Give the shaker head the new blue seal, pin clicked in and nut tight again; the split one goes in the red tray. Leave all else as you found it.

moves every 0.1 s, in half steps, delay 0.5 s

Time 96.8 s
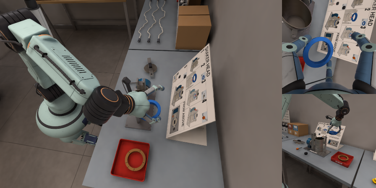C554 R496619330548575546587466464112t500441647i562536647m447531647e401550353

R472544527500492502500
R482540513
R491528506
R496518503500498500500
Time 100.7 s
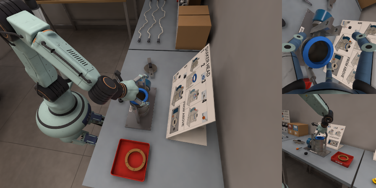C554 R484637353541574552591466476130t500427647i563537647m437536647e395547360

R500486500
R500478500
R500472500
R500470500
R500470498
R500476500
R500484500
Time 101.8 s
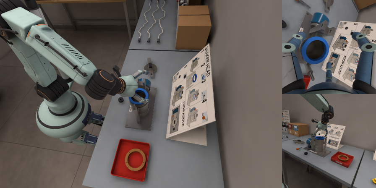C554 R484628353541575552591466476130t500427647i563537647m437536647e391546362

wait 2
R500488502500502500500t500512500i491495500m510494500
R501476504500504500500
R504458509500506502500t500511500i491495500m510494500
R507442515500510502500t500505500i491495500m510494500
R511428528498514502500t500503500i491494500m510494500
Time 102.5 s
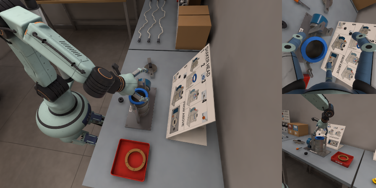C554 R484627353541575552591466476130t500427647i563537647m437536647e391546362

R514418542498516502500t500504500i491494500m510494500
R519426560498518502500t500506500i491494500m510494500
R525438573498518502500t500508500i490495500m511494500
R530454584498518502500t500509500i490495500m510495500
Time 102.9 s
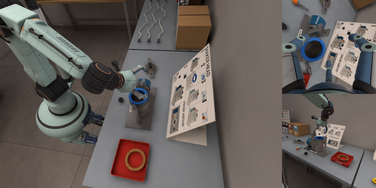C554 R485620355543575551590467472107t500439647i554531647m447530647e387545364

R531470592500518502500t500508500i491495500m505498500
R532488596500518502500t500511500i495497500m503498500
R530504598500518502500t500504500i499499500
R528516599500518502500t500509498i488493496m513492496
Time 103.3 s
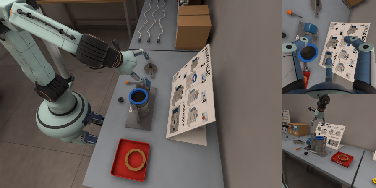C554 R488605365547577544587469462085t500445647i543524647m459523647e379544367

R528528599498518502500t500505500i498499500m501499500
R525538595498518502500t500510498i488493497m511494497
R523548593500518502500t500501501i504503502m495503502
R518558588500518502500i504502501
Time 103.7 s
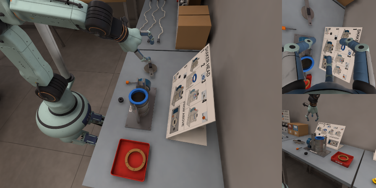C554 R495599384551579536581470450066t500456647i534520647m466520647e378544364

R515564581500518502500i507504501
R510572575499518504500t500499500
R506578568499518504500
R501586559500520502500m499501500
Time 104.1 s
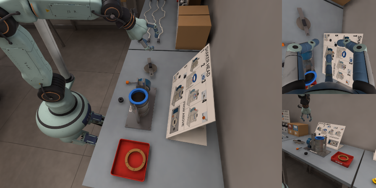C554 R501606405553580527574471439048t500465646i526515645m474515645e387545365

R494590548500518502500
R488592535498518502500
R484594523499518504500
R482586513501516504500
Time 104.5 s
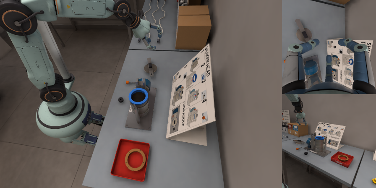C554 R505618420554582520567472431058t500462647i532518647m468518647e396547369

R483570507500512502500
R486548503498510500500
R492528499500506500500
R494516499
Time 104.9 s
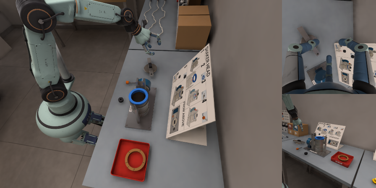C554 R504640431555583509555472421059t500462646i533519646m468519647e407552379

R498506500
hold
R500500500
hold
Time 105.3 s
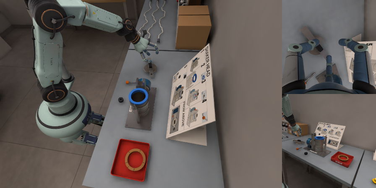C554 R501653432555584504548472417059t500462646i533519646m468519647e411555383

hold
R500508498
R501518496500502500500
R501526494
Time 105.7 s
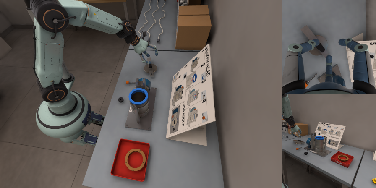C554 R500655432555584504548473417059t500462646i533519646m468519647e411555383

R501532494
R499538496
R499538496498502502500
R500528498
R500520500500500500500
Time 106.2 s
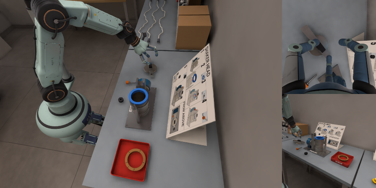C554 R500657432555584504547473416059t500462646i533519646m468519647e412556384

R500512500
R500506498
hold
hold
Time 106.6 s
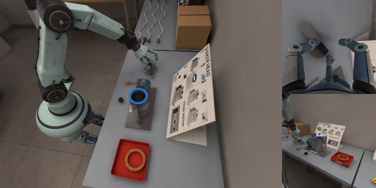C554 R500665431554584503547473416059t500462646i533519646m468519647e416558386

Rt500504500i496498500m504497500
hold
R502504500i496498500m504497500
Rt500504500i496498500m504497500
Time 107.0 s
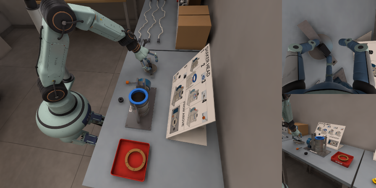C554 R500667431554584503547473416059t500463646i533519646m468519647e416559387

Rt500504501i496498500m504497500
Ri496498500m500499500
R500502500t500499500i496498500m499500500
Ri496498500
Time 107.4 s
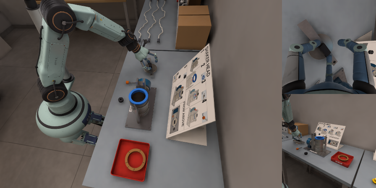C554 R500667431554584503547473416051t500467646i529517646m472517647e416559387

Ri496498500
Ri496497500
Ri496497500
Ri496497500
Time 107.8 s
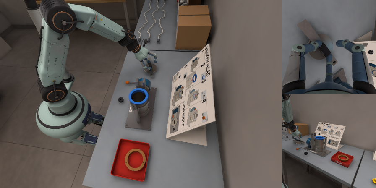C554 R500667431554584503547473416045t500470647i525515646m473516647e416559387

Ri496498500
Ri496498500
Ri496498500
Ri496498500
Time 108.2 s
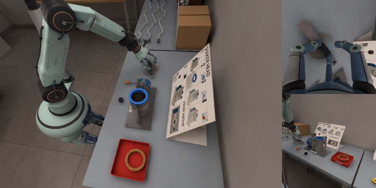C554 R500667431554584503547473416042t500469646i521512646m473516647e416559387

Ri496498500
Ri496498500
Ri496497500
Ri496497500
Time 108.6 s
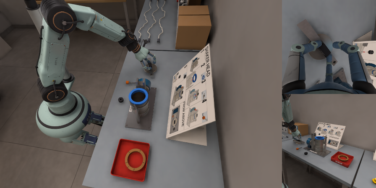C554 R500667431554584503547473416039t500469646i517510646m473516647e416559387

Ri496497500
Ri495497500
Ri495498500
Ri495497500
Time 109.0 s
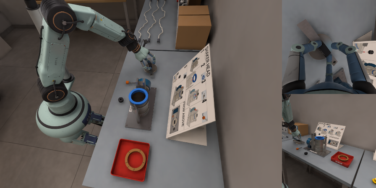C554 R500667431554584503547473416035t500469646i512507647m473516647e416559387

Rt500511497i486492490m515491494
Rt500523491i474485477m530482484
R500500500t500532483i468481463m539477472
R500496500i470483467m537477473
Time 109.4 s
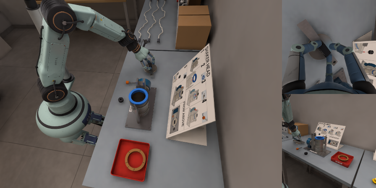C554 R500667431554584503547473416031t500469646i507504647m473516647e416559387

R500494500t500531483i477487476m535476473
R500486500i477487477
R500478500t500530484m534474474
R500472500i477487478
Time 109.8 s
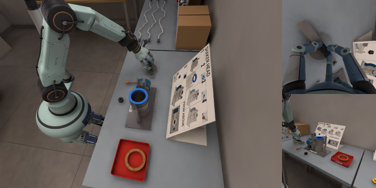C554 R501667431554584503547473416023t500472645i501501643m476515646e416559387

R498472500
R498478500
R500484500i478487478m533473473
R500490500
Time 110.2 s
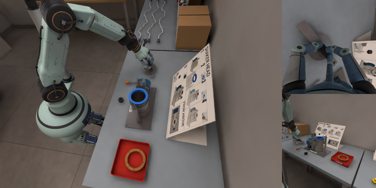C554 R501665431554584503547473416022t500473645i498499641m478516645e415558386

R500494500t500530483i478488479m533472473
hold
Ri479488480
hold
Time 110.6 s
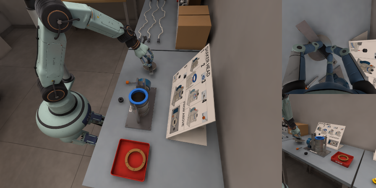C554 R500660431554584503547473416022t500472645i498499641m478516645e413556385

Rt500531483i480489481m533472472
hold
Ri480489483m533471472
R500496500
R495488497
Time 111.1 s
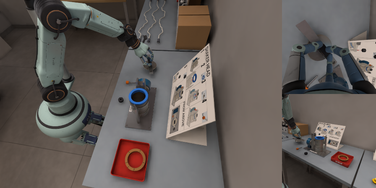C554 R500660431554584503547473416023t500472645i498499641m477516645e413556384

R491474494500502500500t500532482i482490483m533471471
R485456486500504498500
R480438477500504498500i482491485m533470471
R474424466500506500500
R472416456500506500500t500532481i483491485
R472414448500508498500i484491486m533470470
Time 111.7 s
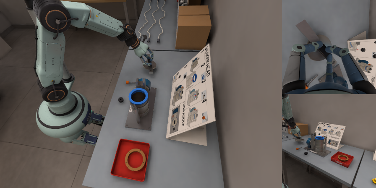C554 R500658430554584503546473416023t500472645i497499642m477515645e412555383

R474420438500508498500
R477428427498508498500i485492487
R479434420498508498500
R482442414500508498500i485493488m533469470
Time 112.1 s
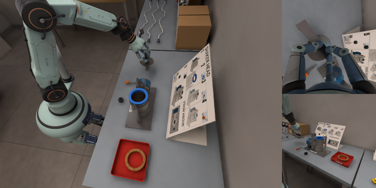C554 R494642423555583501543472414023t500472645i497499642m477515645e401549375

R485448407500508498500
R486458403498508500500i486493489
R488464399498508500500
R492472398500508498500i487494490
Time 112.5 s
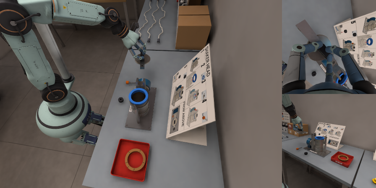C554 R489628410557582498538471412023t500472645i498499642m477515645e390546367

R493478396500508498500
R495486393498508498500i488494491
R495492395498508498500
R499504403498508498500i489495493m532468470
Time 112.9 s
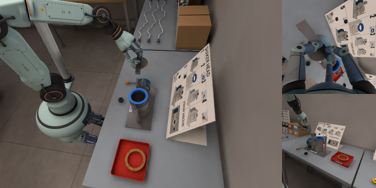C554 R486617387557582495533471410023t500472645i497499642m477515645e373543359

R499514415498508498500
R500520435498506498500
R500522455498504498500
R498520476i490496493m532468469
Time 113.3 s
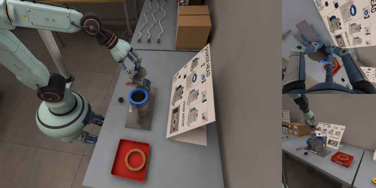C554 R484614365558581492528471408023t500472645i498499642m477515645e364543362

R499512492
R500506498
hold
hold
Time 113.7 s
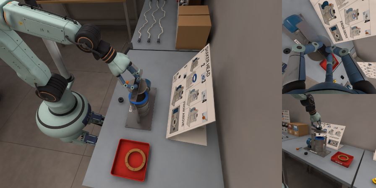C554 R484618350559580489524470408023t500472645i497499642m477515645e365543367

hold
hold
R498502500i491496494m532467468
R498504500500500498500
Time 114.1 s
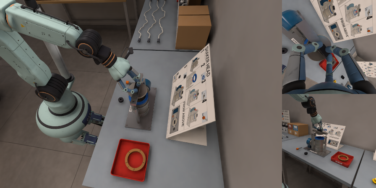C554 R484621349559580488523469408023t500472645i497499642m477515645e366543367

R496508501499500496500
R496512501497500494500
R496516501
R498516502500500498500
R498514500
R498512500
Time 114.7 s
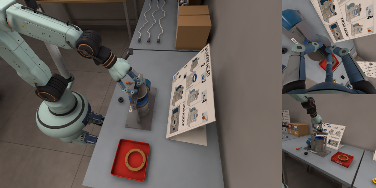C554 R484621349559580488523469408023t500472645i497499642m476515645e366543367

R498506500500500500500
R498502500
R498500500
hold
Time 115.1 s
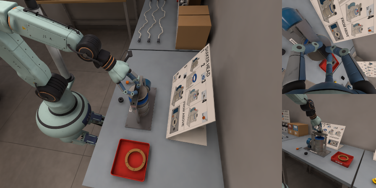C554 R483625349562578487522467408023t500472645i498498642m477515645e366543367

Rt499533480
hold
hold
R498502500
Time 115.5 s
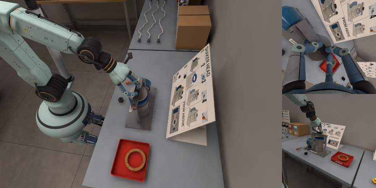C554 R483627349562577487522467408023t500472645i498498642m477515645e366543367

R498504500
R500508500
R498510500
R498512498
R498512498
R498508500
R498504500
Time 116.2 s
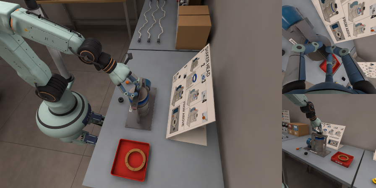C554 R483627349562577487522467408023t500472645i498499642m477515645e367543367

hold
hold
hold
hold
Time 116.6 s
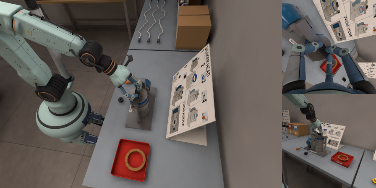C554 R483630349562577487522467408023t500472645i498498642m477515645e368543367

hold
R500502500502502500500t500518492i496498497m520481487
Rt500499500i499500500m501500500
R500500500t500498500i502501500m498501500
Rt500496500i504502500m496501500
Rt500490500i517510502m491504500
Rt500483501i537521503m486506500
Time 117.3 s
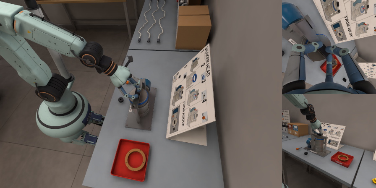C554 R483631349562577487522467408023t500472645i498499642m477515645e368543367

Rt500487501i532519504m490504500
Rt500488502i521512503m497500501
Rt500490502m502498501
Rt500499501i499499500m503497500
